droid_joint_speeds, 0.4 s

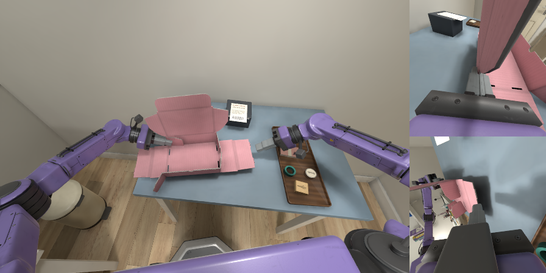R joints 54 82 106 103 -26 -65 20, 459 -277 70, 12 78 -62, -7 -62 -78, 0. L joints 62 38 97 65 -8 -77 100, 555 82 47, -13 -93 -34, -99 14 -1, 5. Torso joints 726. Base. Head -8 53. Camera 123 -11 633, 60 -8 -80, -14 -99 0

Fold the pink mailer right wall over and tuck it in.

[-0.18, -0.05, 0.11, -0.07, 0.00, 0.01, -0.07, 1.00, 0.00, 0.01, 0.00, 0.00, 0.02, -0.01, 0.00, 1.00, 0.000, 0.000, 0.000, 0.000, 0.00, 0.00]
